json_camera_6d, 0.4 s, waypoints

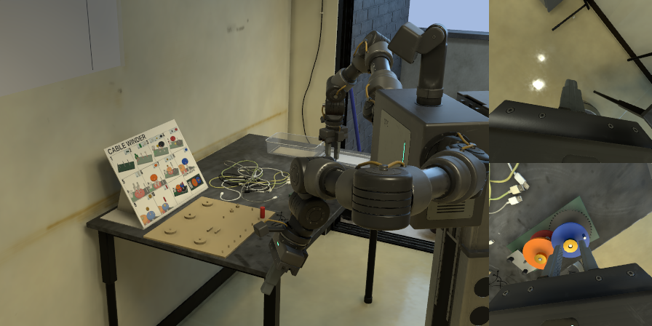R 346 -24 2413, 0 94 34, 83 -19 52, 32. L 50 276 1354, -42 87 26, -12 -34 93, 0. Base. Camera 925, 0 -94 -34
{"right": {"position": [0.346, -0.024, 2.413], "rotation": [-0.555, -0.287, 0.781, 0.832, -0.189, 0.522], "gripper": 0.032}, "left": {"position": [0.050, 0.276, 1.354], "rotation": [-0.900, -0.360, -0.246, -0.120, -0.336, 0.934], "gripper": 0.000}, "base": [0.000, 0.000, 0.000]}

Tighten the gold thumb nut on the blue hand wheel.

{"right": {"position": [0.346, -0.024, 2.413], "rotation": [-0.996, -0.034, 0.077, 0.084, -0.336, 0.938], "gripper": 0.032}, "left": {"position": [0.050, 0.276, 1.354], "rotation": [-0.900, -0.360, -0.246, -0.120, -0.337, 0.934], "gripper": 0.000}, "base": [0.000, 0.000, 0.000]}
